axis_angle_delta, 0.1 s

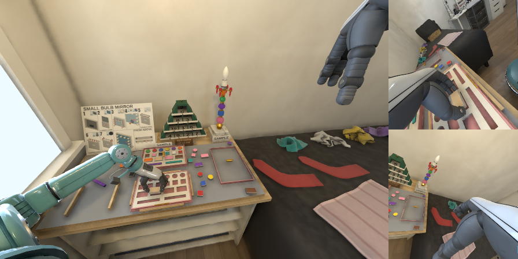R 470 -46 1298, 0 0 -100, 100 0 0, 96, tips 15 -12 123, 21 106 124, 4 106 125. L 383 370 819, -8 -4 -100, -62 78 2, 41, tips 15 -18 125, 21 -74 125, 4 -74 126. Base. Head 29 33. Camera 154 44 1361, 73 41 -54, 49 -87 0

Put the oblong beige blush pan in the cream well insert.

right position: 0.0 0.0 0.0
left position: 0.0 0.0 -0.1; rotation: 0.50 0.24 0.83 0.4; gripper: 2.6; thumb: 0.1 -1.3 -0.2; index: 0.0 0.9 -0.1; middle: 0.0 0.5 -0.1
base: 0.0 0.0 0.0
